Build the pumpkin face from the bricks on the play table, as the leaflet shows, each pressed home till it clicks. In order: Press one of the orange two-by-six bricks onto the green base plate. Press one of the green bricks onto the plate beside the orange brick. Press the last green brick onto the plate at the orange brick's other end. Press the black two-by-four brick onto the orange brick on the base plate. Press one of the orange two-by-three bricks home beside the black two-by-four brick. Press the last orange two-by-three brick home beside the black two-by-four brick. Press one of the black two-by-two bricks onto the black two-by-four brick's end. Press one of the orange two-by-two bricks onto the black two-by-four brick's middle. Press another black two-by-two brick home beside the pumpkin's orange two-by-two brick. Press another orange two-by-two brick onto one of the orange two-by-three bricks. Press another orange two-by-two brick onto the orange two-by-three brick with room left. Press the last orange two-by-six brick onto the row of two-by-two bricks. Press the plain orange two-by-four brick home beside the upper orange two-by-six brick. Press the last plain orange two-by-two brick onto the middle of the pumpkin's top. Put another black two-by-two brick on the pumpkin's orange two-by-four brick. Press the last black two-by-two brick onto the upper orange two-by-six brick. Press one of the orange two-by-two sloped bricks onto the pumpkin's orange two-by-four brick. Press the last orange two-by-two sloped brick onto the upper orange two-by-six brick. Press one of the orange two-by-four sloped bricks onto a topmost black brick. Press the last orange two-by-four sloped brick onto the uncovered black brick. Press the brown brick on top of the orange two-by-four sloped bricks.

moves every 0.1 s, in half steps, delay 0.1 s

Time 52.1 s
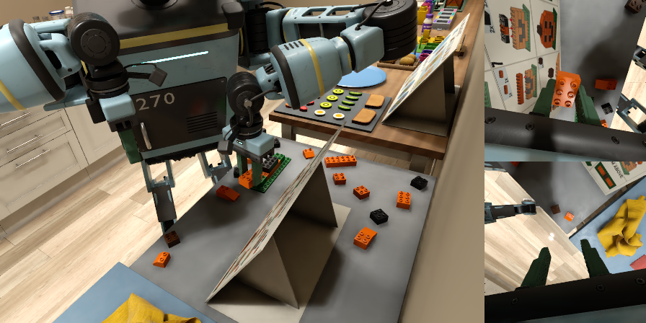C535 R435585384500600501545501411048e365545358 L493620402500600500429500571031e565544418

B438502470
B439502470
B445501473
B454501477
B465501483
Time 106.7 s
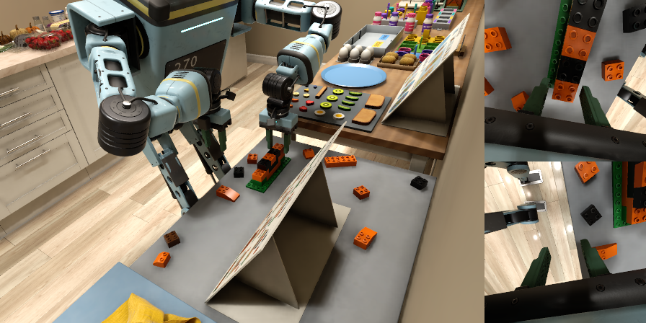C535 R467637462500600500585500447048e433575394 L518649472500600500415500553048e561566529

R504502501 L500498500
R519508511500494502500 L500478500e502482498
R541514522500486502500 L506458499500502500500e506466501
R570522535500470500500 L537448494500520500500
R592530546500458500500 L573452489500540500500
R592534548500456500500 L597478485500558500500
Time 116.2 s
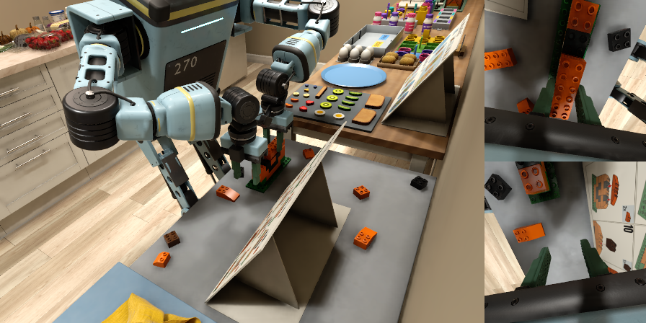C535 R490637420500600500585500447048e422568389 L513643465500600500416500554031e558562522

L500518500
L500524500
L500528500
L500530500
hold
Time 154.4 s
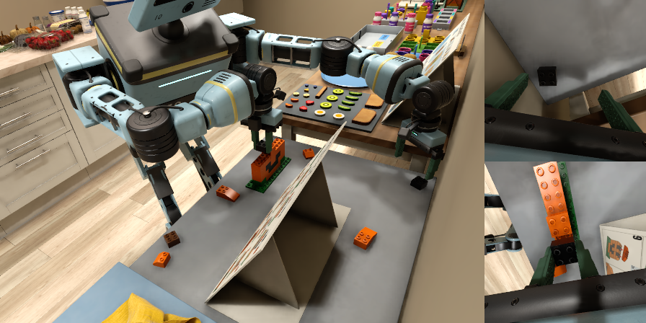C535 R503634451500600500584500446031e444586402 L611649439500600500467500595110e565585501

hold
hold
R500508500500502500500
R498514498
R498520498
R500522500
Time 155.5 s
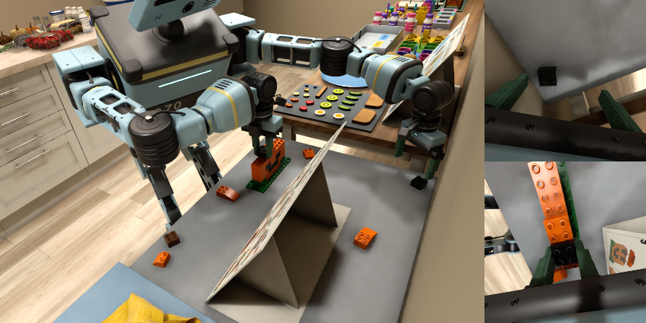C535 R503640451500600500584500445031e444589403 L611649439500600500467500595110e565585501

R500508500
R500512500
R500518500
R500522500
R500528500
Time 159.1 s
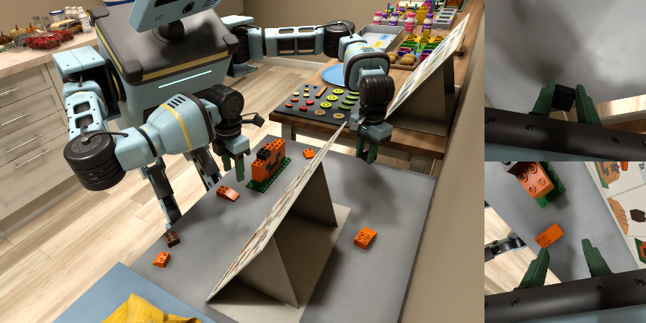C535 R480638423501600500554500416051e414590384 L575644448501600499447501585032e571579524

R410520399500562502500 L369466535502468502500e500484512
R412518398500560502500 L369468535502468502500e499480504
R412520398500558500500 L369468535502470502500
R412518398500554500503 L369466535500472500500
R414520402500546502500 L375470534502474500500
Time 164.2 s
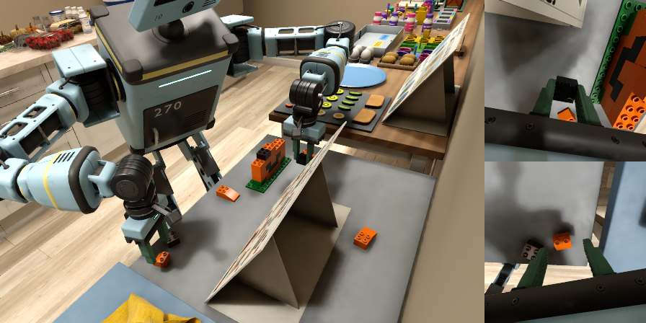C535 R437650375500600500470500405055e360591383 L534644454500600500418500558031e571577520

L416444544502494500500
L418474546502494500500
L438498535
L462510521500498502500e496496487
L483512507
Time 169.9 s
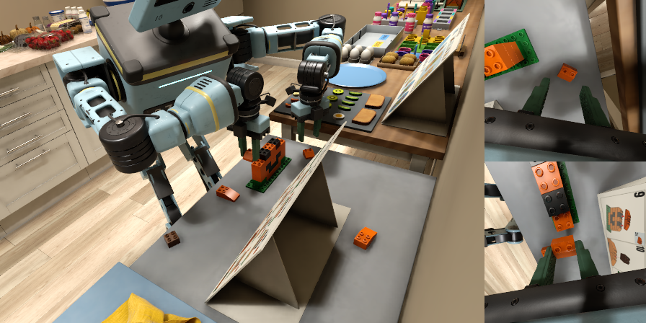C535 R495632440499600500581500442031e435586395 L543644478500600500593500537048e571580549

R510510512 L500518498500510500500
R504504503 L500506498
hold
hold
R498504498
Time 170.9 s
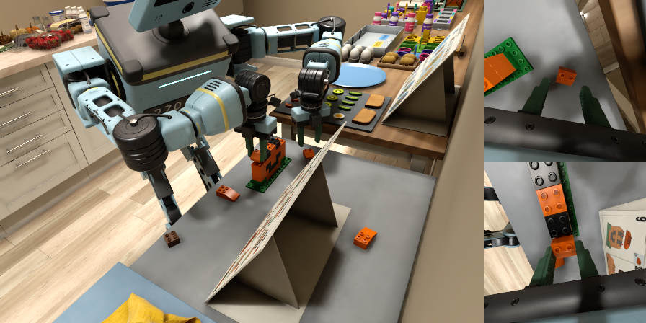C535 R499637444500600500583500445031e438588397 L544649478500600500596500527048e571582549

R502512502
R500506500
R500504500
R500506500
R500514500
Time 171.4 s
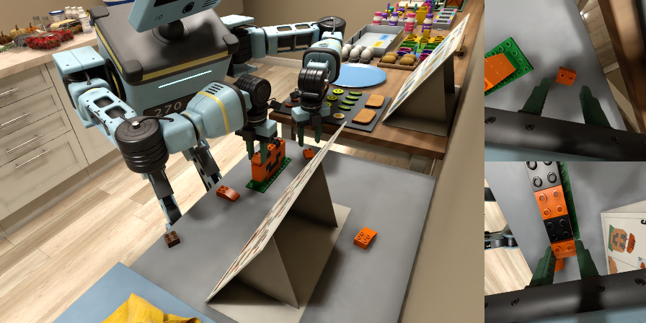C535 R499639444500600500583500445031e438590398 L544649478500600500596500527048e571582549

R500520500
R500522500
R500522500
R500524500
R500522500
R500512500
R500502500
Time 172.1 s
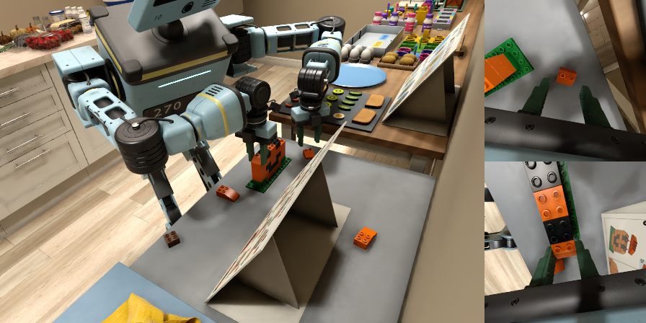C535 R499640444501600500583499445031e438590398 L543649478501600500596500527048e571582549

R500500500
hold
hold
R500500500500500502517 L500526500500506500500
L500550500500512500500
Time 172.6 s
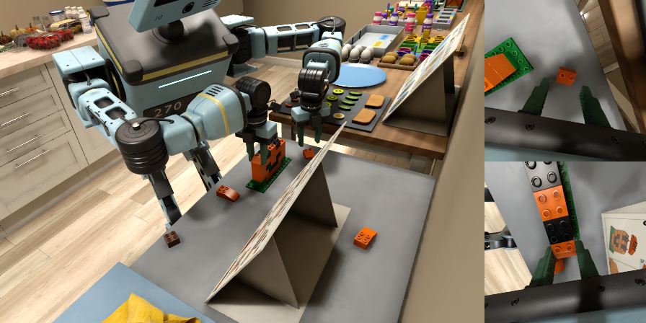C535 R499640444500600500583500445031e438590398 L544649478501600500596500526048e571582549

L502556500500510500500e502512490
L502546500500504500460e502506490
L500524500500500500460
L500508502500500500460
L500500500
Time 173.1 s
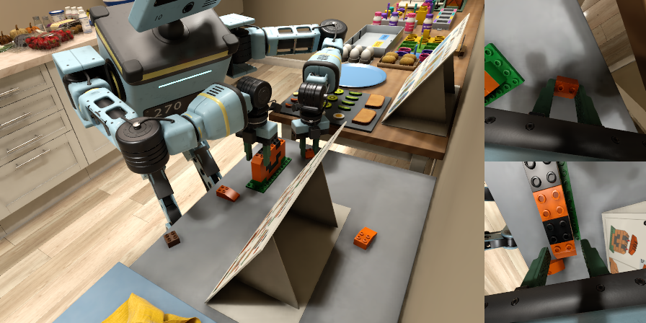C535 R499640444500600500583500445048e438590398 L544660478500600500598500521031e571584547

R500498500 L500498500
R498480500 L500480500500498500500
R492462497500494500500 L500460500500490500500
R470454485500468500500 L496446497500460500500
R445460475500440500500 L490444497500432500500
R434474470500420500500 L484448496502416500500
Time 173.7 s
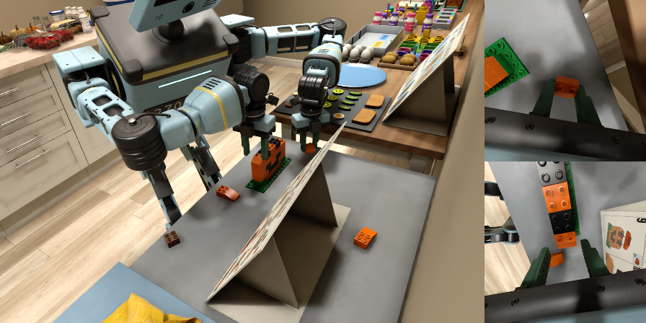C535 R495633442500600500591500459048e433586394 L543651478500600500592500540031e571582549

R436490472500412500500 L479456495502410500500e502482486
R443506475500410500500e446500469 L475464492502408500500
R449520478500408500500 L471468492500406500500
R458538481500408502500 L467472491500406500500
R470554487500410502500 L467476493502406500500
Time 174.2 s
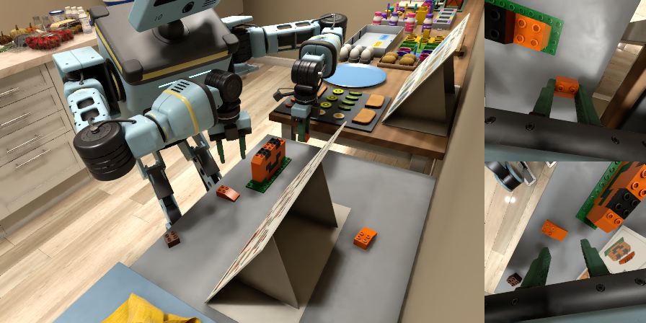C535 R480632436501600500595499530048e421586387 L538641476500600500540500592031e571578546

R483560491500420500500 L465476491502408500500
R492562497500432500500 L463478490500408500500
R498552500500456500500 L461478490500408500500e501480464
R500538500500476500500 L459478490500408500500
R500520500 L457478487502416500500
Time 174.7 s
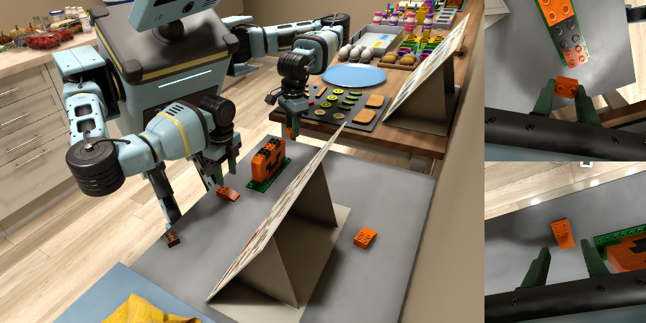C535 R476647434500600500557500582048e416594385 L528635474500600500457500590031e572575537

L457482487502430500500
L465492491500454500500
L475502494500474500500
L488506498
hold
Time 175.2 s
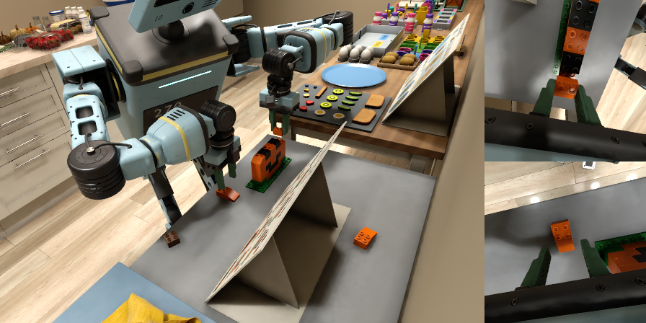C535 R475650434500600501553500584048e416595385 L518631471501600500417500555031e571572527

L500500500500500502500
hold
L500500500
L500506502
L501510504
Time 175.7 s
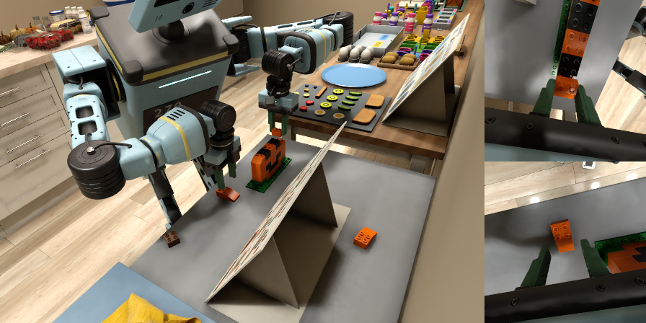C535 R476650434500600501554500584048e416595385 L518632471500600500416500554031e571573527

L502516502
L500520500
L498520498
L498516498
L498512498
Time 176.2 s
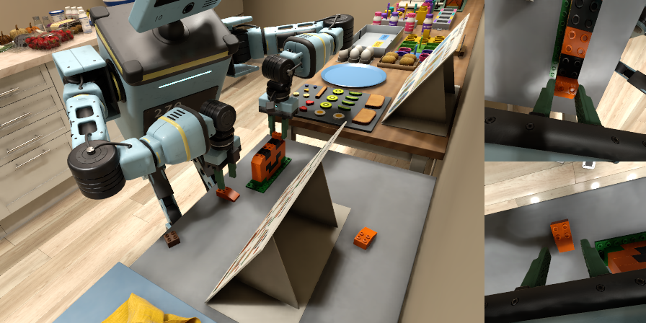C535 R476649434500600501554500584048e416595385 L518636471500600500416500554031e572575526

L500508500
L500506500
L500506500
L500512500
L500520500e499502496
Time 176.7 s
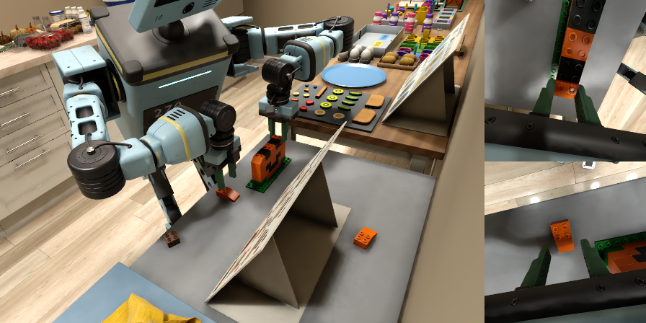C535 R476649434500600501554500584048e416595385 L518638471500600500416500554031e572577526

L500522500
L500524500500500500500
hold
L500522500
L500512500
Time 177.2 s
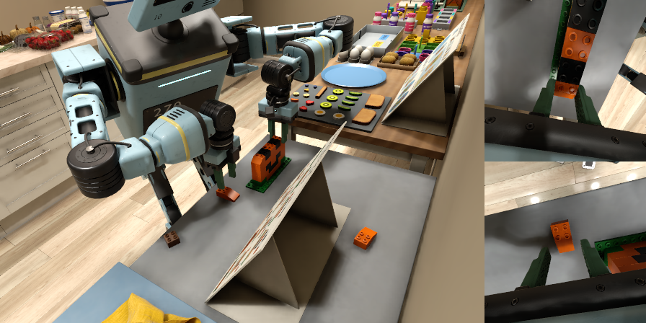C535 R475649434500600501554500584048e416595385 L518639471501600499416501554031e571576526

L500504500
L500502500
hold
hold
R500526498 L498500500502500500517
R499550496500502500500
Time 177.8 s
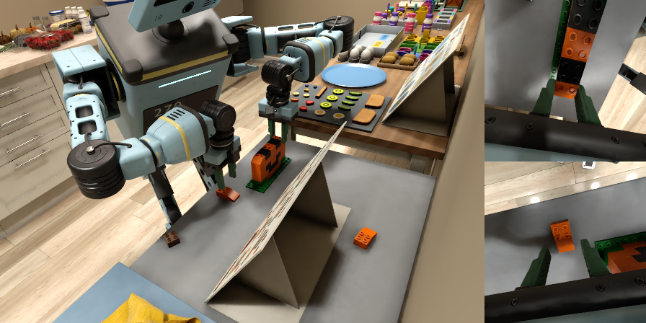C535 R476650434500600500554500584048e416596386 L518639471500600500416501554031e571576525

R496556497 L500502500
R498544498498500500460
R500526500498500500460
R500508500500500500460
R500502500500500500469
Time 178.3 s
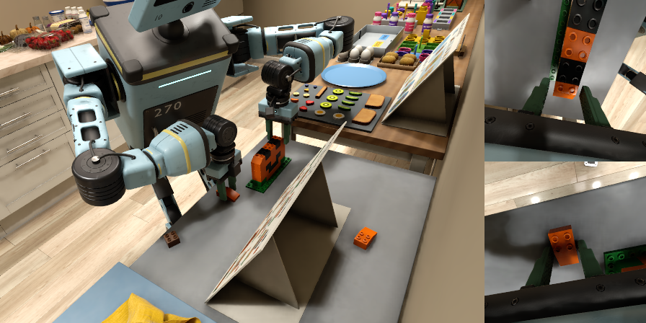C535 R475661433500600500554500584032e415601386 L517640471500600501416500554048e571576525

R500498500 L500496500
R500480500500502500500 L500478500
R500456500500508500500 L504454499
R500424500500532500500e505458493 L520424491
R500400500502560500500 L537400483
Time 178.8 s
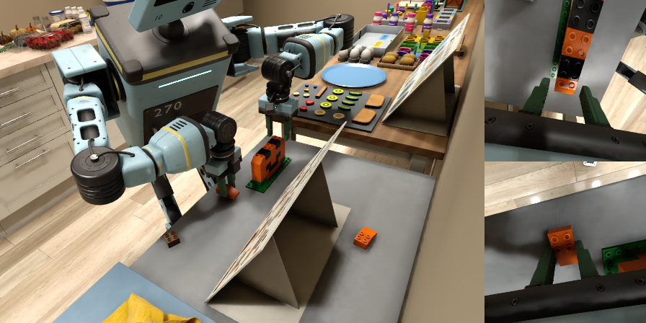C535 R475654433500600500559500581031e415596385 L518633471500600500416500554048e571572527

R507394505502580500500 L552390480
R519404511500588500500 L558390477500500500500e493454521
R539424524500592502500 L562390475
R559446537500594500500 L562390475
R574472548500592500500 L556402476
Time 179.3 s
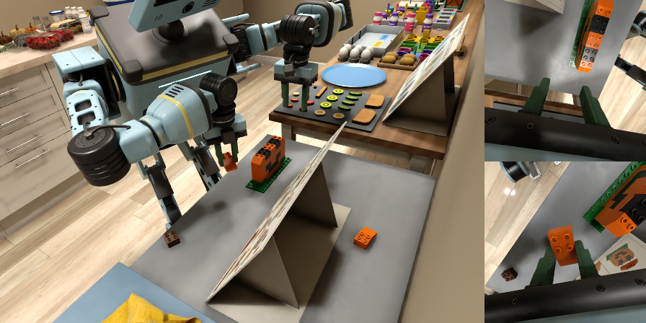C535 R479631436500600500597500526031e422586387 L531606466500600500416500554048e570563532

R581490551500590500500 L548416479
R581506551500580500500 L535438485
R576514548500564498500 L524460489
R552522532500540498500 L511482496
R526524514500518498500
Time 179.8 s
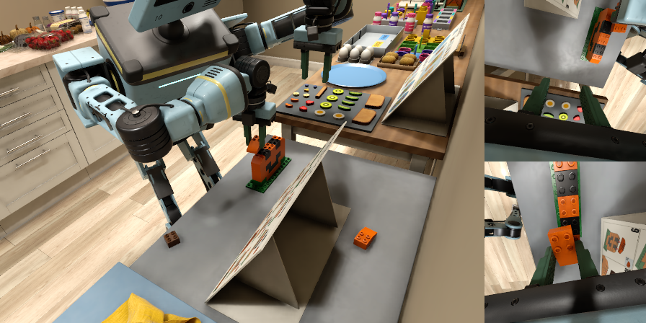C535 R500629449499600500588501453031e442584401 L542586462500600500416499554048e568557529

R508518503500506498500
R502508500 L500500498
hold
hold
R500502500
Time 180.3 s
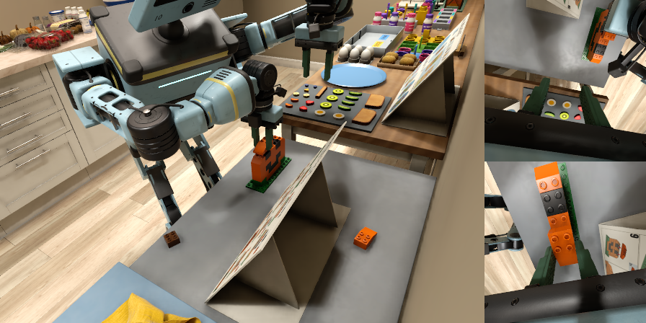C535 R503632451500600500584500445031e444586403 L543585461500600500416500554048e568556529

R500506500
R500506500
R500506500
R500506500
R500506500
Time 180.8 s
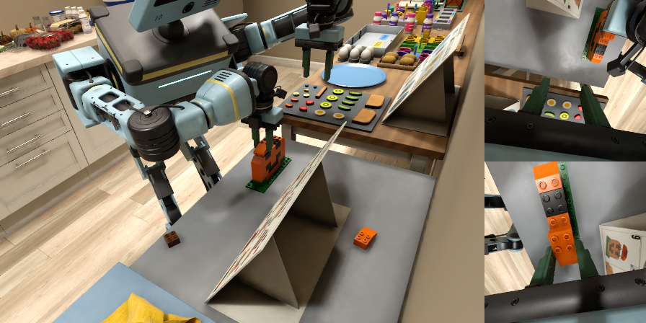C535 R503634451500600500584500445031e444587403 L543585461500600500416500554048e568557529

R500514500
R500522500
R500528500
R500532500
R500530500
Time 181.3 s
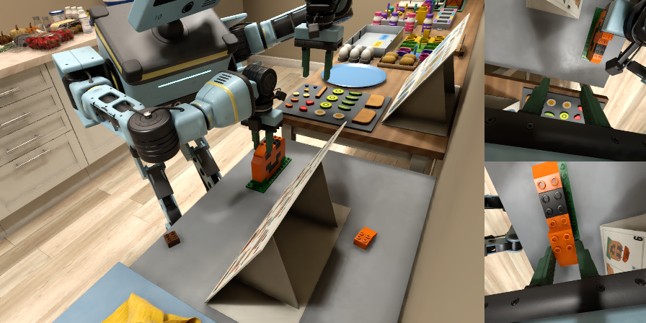C535 R503635451500600500584500445031e444587403 L542585461500600500416500554048e568556529

R500526500
R500512500
R500500500
R500498500
hold
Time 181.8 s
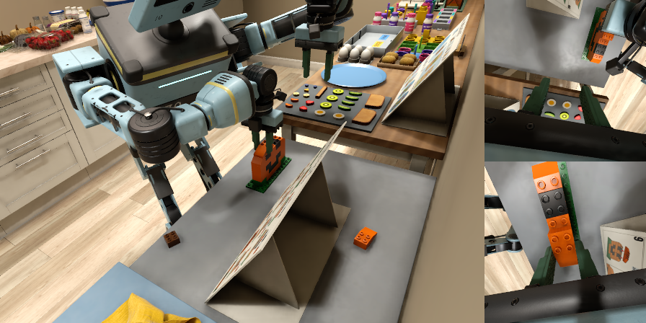C535 R504635451500600500584500445031e444587403 L543585461500600500416500554048e568557529

hold
hold
R500498500500500500517
hold
hold
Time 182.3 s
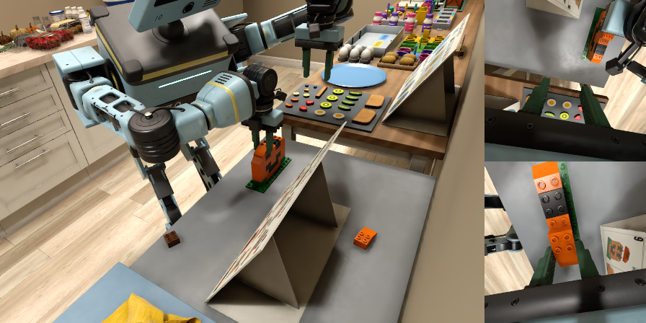C535 R503635451500600500584500445046e444587403 L543585461500600500416500554048e568556529

hold
R500498500
R498482498
R493462495
R469448479
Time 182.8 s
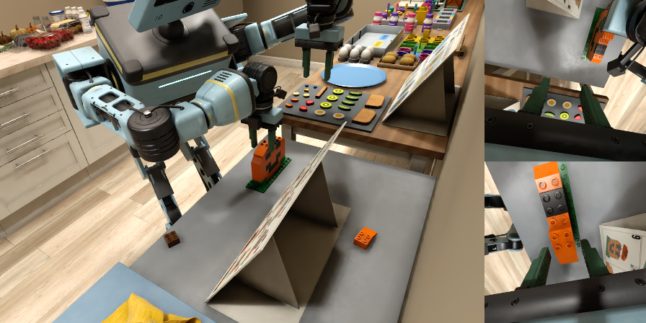C535 R503631450500600500584500445048e444585402 L543585461500600500416500554048e568557529

R441444463e452464456
R428454455e435452448 Le499494506
R430470457e434458454
R448482468e447474466
R467490479e469492481
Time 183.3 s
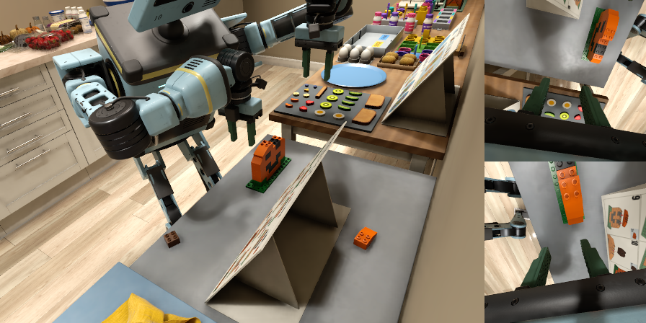C535 R488621441501600500584500445048e432577393 L542585461500600500416500554048e568556529

R485494490
R494498497
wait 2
B501500499
B509497494
B523492483
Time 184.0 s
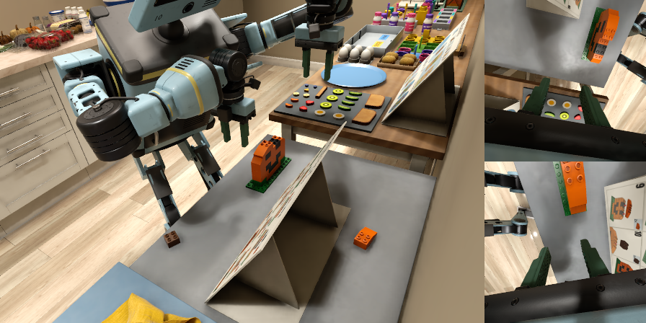C535 R485620439500600500584500445048e427576389 L543585461500600500416500554048e568556527

B537486473
R502506488 B545483467
B546482466
B538485471
B524491482
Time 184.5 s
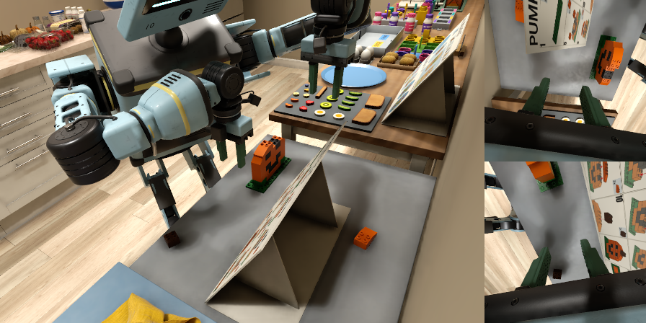C535 R482620414500600500578500437048e420576371 L542585430500600501422500562048e573556496

L499498508 B510497492
B507500495
B512501494
B513500494
hold
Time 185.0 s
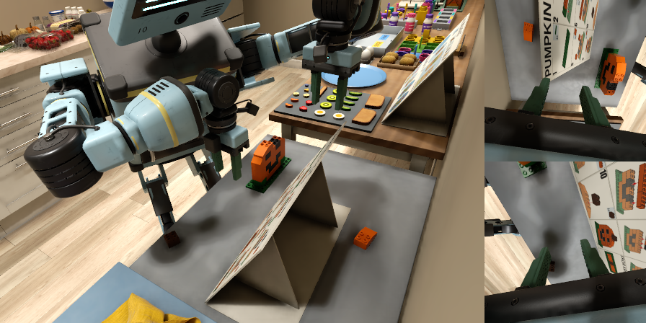C535 R481619404500600500575500434048e417576362 L541584418500600500424500565048e576556481

hold
L497494510498500500500 B501500499
L499498504 B502500498
B504500498
B505500498
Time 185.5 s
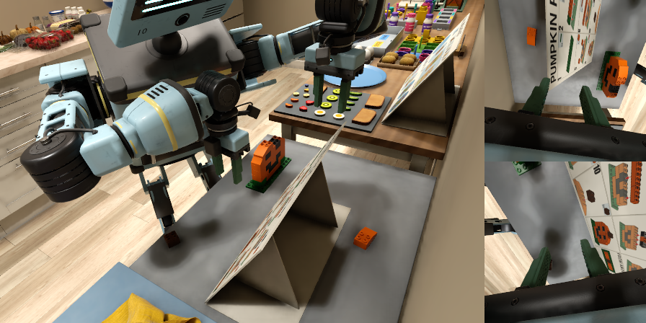C535 R481620400500600500575500433048e417576360 L541585414500600500425500566048e577556477

B506500497
B506500496
B507500496
B508500496
B508500496
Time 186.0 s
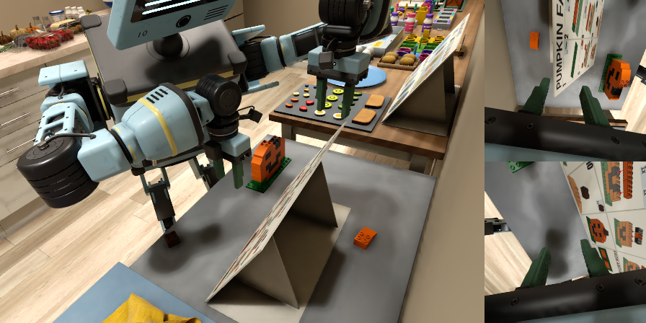C535 R481620397500600500574500433048e417576358 L542585410500600500426500567048e578556473

B509500496
B510500495
B510500494
B510500494
B510500495
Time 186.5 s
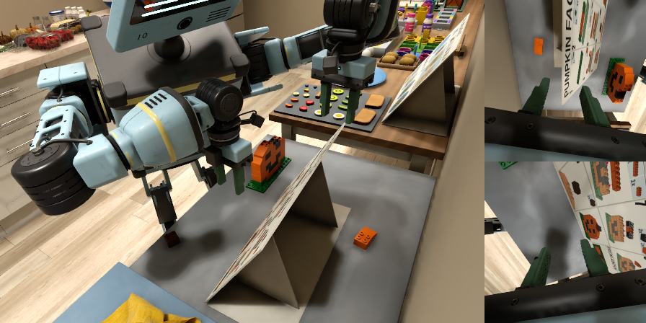C535 R482620391500600500572500431048e416576353 L543585403500600500427500568048e580556465

B511500495
B511500494
B511500494
B511500494
B511500494
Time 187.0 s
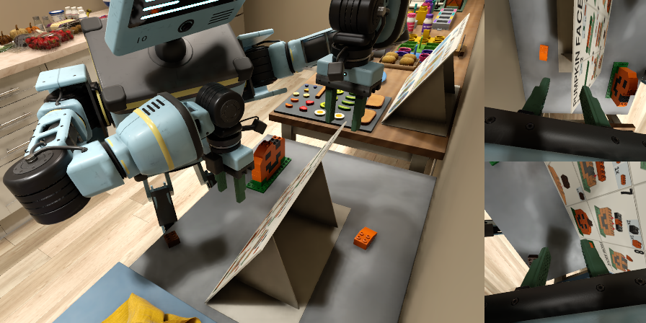C535 R483620386500600500571500430048e416576349 L544585396500600500428500570048e582556458

B510500494
B510500495
B510500495
B510500495
B509500495
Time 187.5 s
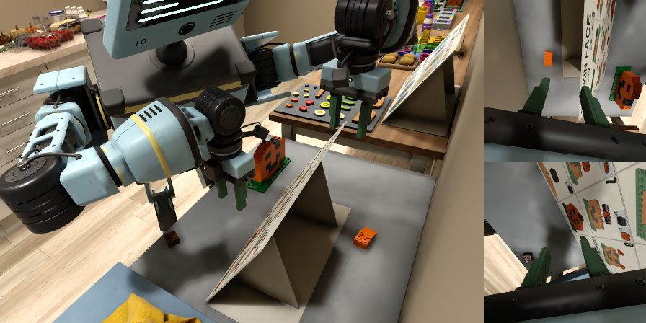C535 R483620379500600500570500428048e416576343 L544585388500600500430500571048e584556448

B508500496
B507500496
B507500496
B506500497
B505500497
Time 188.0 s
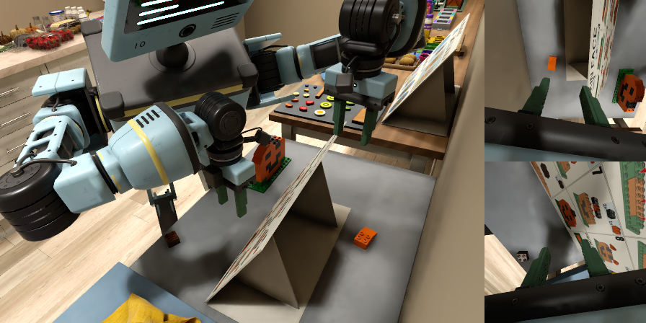C535 R483620375500600500568500427048e416576340 L545585383500600500431500573048e585556443

B505500498
B504500498
B503500499
B501500499
hold
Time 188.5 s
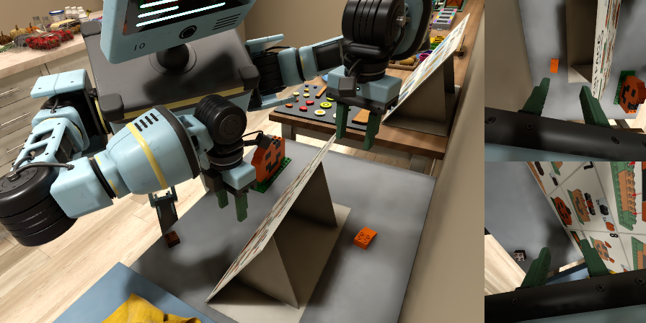C535 R484620372500600500568500427048e416576339 L545585380500600500432500573048e586556440

hold
hold
hold
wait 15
L508518503
L517538507500498500500
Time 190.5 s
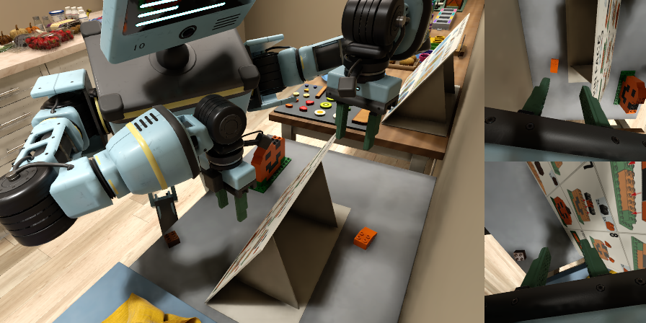C535 R483620373500600500568500427048e416576339 L545585380500600500432500573048e586556440

L530566513
L538586516500496500500
L544602519500494500500
L548606519500492500500e518546551
L546608519500492500500e514540551
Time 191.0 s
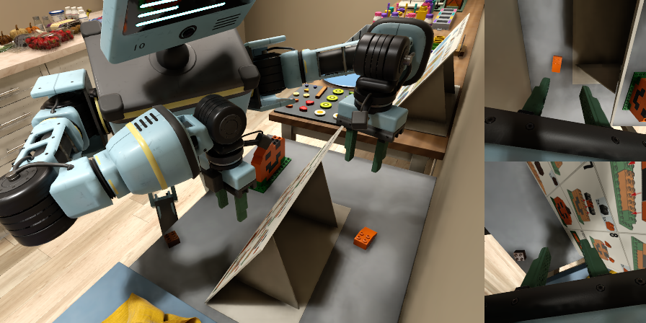C535 R483620373500600500568500427048e416576339 L553604383500600500429500571048e591566448

L542610519500494500500
L534614515500494500500
L524614512500494500500
L515602506500494500500
L508586503
